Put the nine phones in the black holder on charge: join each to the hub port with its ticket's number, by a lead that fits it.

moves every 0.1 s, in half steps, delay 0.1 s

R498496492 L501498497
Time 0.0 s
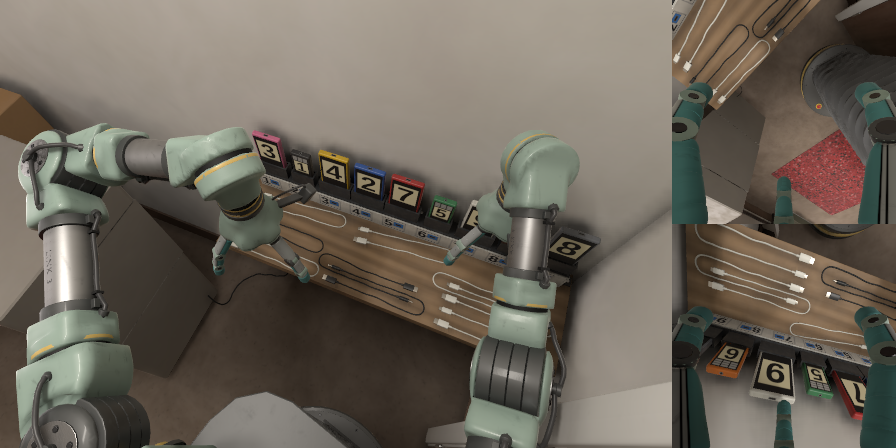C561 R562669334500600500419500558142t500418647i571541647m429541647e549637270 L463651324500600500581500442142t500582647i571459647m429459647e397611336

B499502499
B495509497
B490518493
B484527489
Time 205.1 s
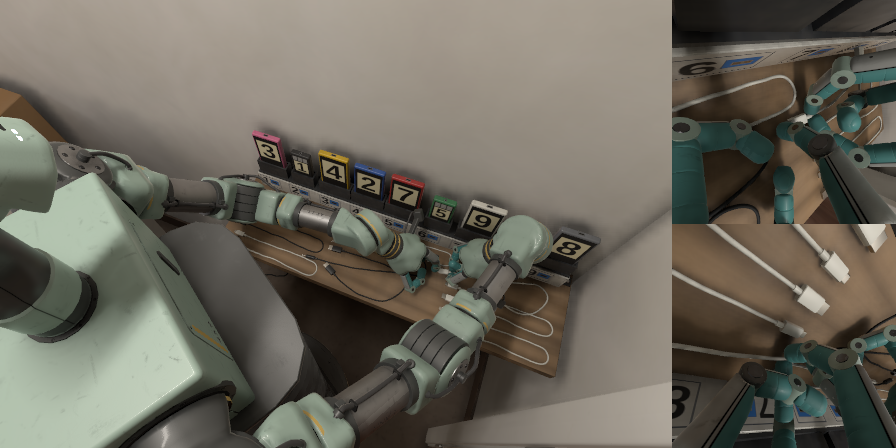C561 R558720339469594510410467529014t500528602i508503641m492503642e529660281 L546721343568573497573432496009t500500647i516491609m483490608e439680366

Ri488495492m512495492
R496494497i489498494m511497494
Rt500499497i490499495m510499495
Ri490500495
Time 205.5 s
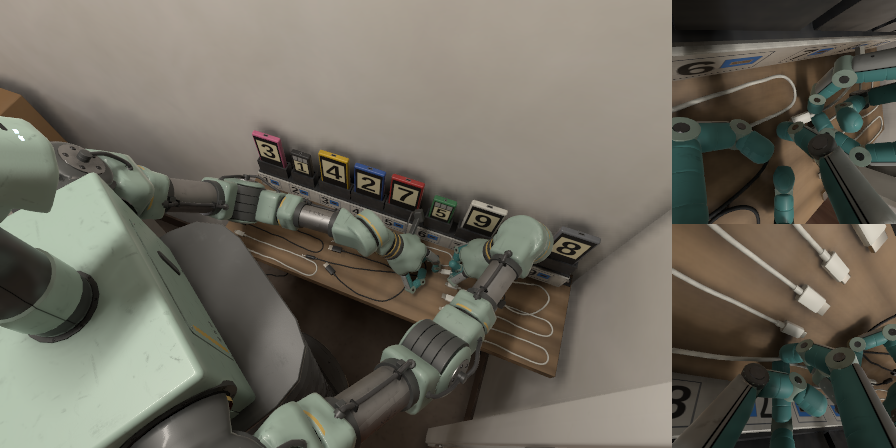C561 R558720339469594510410467529012t500528602i507500640m492501641e529660281 L546721343568573497573432496009t500500647i516491609m483490608e439680366

hold
Rt500500499i491500495m509500495
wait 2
L496494500
L493490499
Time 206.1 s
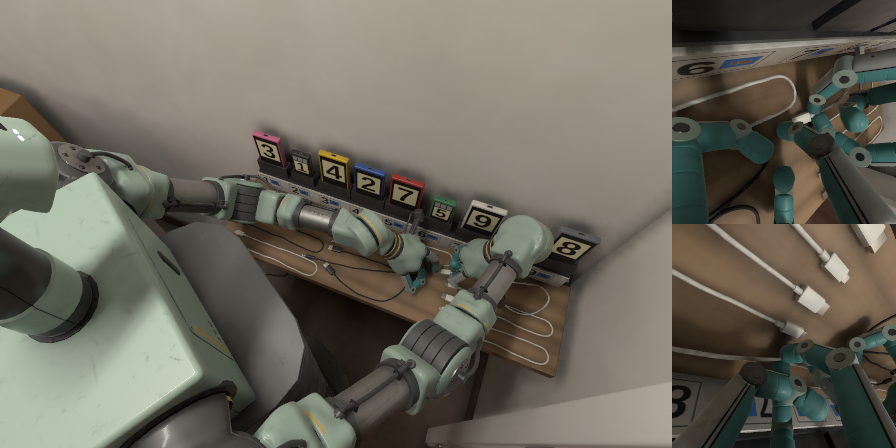C561 R558720339469594510410467529012t500528599i507500640m492501641e529660281 L546721343568573497573432496009t500500647i516491609m483490608e439680366

L485482501
R496494497 L478472500
R496488497 L465458501
R496482497 L458446500e476500518
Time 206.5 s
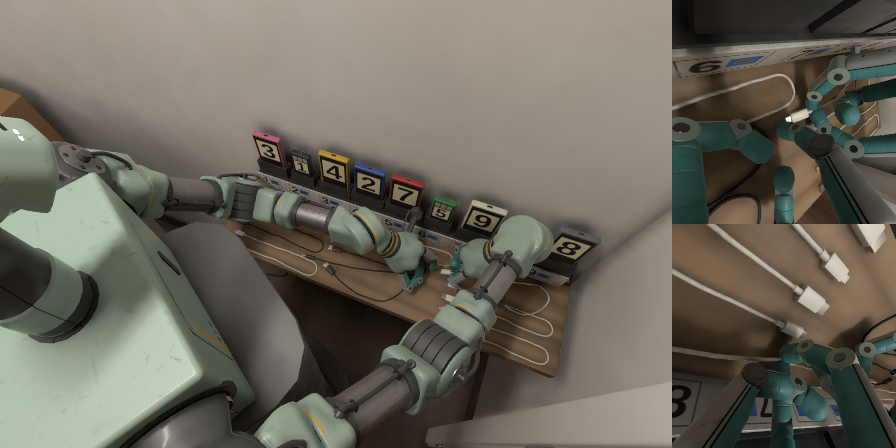C561 R558720339469594510410467529012t500528599i507500640m492501641e529660281 L543718343568573497573432496009t500500647i516491609m483490608e437680368

R496474497 L459448502e477500518
R496468497 L467456500
R496466497 L479472501
R496468497
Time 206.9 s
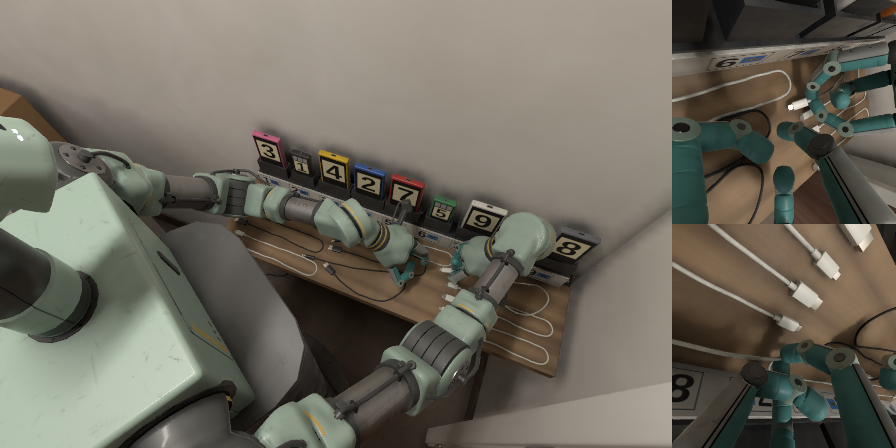C561 R558716339469595510410467529012t500528599i507500640m492501641e529660280 L538710343568573497573432496009t500500647i516491609m483490608e433680370

R497474499
R496480497
hold
hold
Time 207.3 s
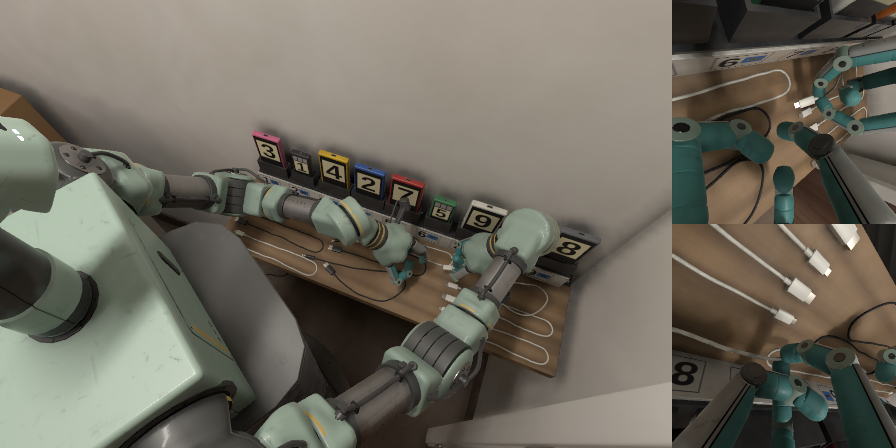C561 R558713339469595510410467529012t500527599i507500640m492501641e529660280 L538710343568573497573432496009t500500647i516491609m483490608e433680370

R496494497
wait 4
L498498496
hold
hold
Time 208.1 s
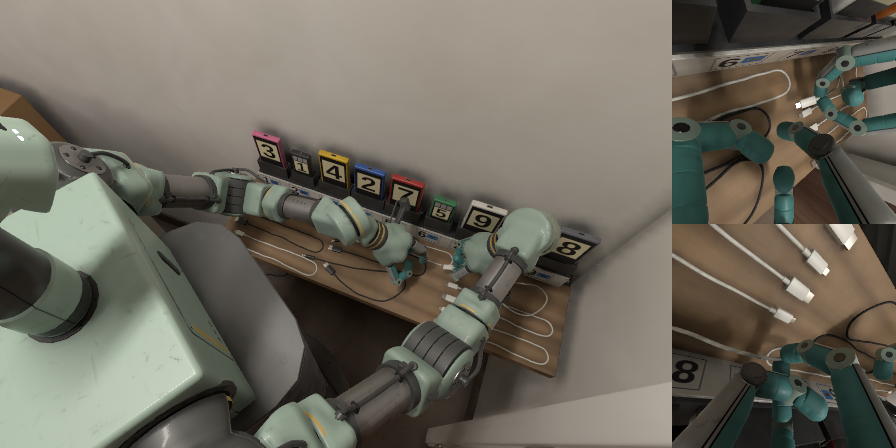C561 R558713339469594510410467529012t500528599i507500640m492501641e529660280 L538710343568573497573432496009t500500647i516491609m483490608e433680370

R497496499
R495494503499494498500e493494517
R494492510500486491500e488494526
R490488520500474482500e480496532
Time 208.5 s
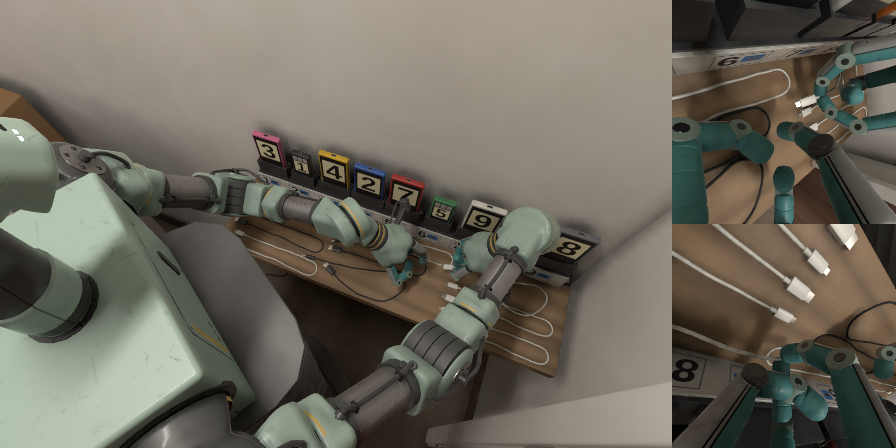C561 R558713340470595509409468527012t500528599i507500640m492501641e529659281 L538710343568573497573432496009t500500647i516491609m483490608e433680370

R490482529502462472500e473500535
R491476531503452465500e467508534
R493470528506448462500e462518527
R499468521510446460500e459528516
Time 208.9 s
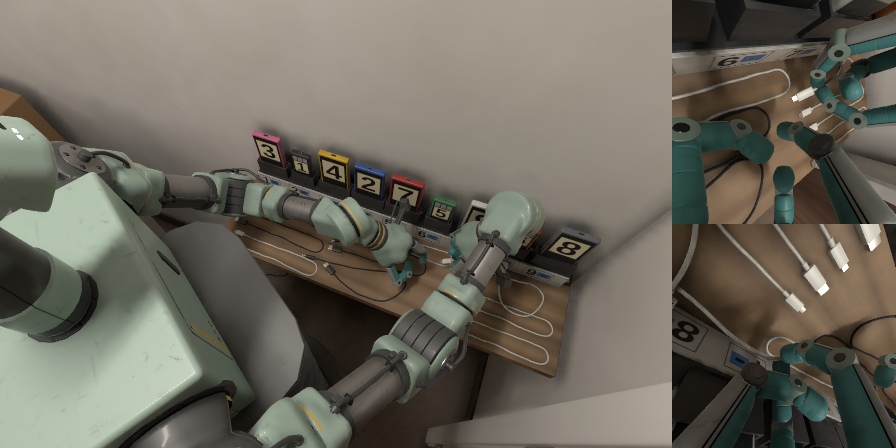C561 R558710345484599506401484504012t500528599i507501640m492501641e523661286 L538710343568573497573432496009t500500647i516491609m483490608e433680370

R503468512514446460500e457538503
R508466503518448458500e456544492
R514466491520448459500e456550481
R516464483525450459500e454552473
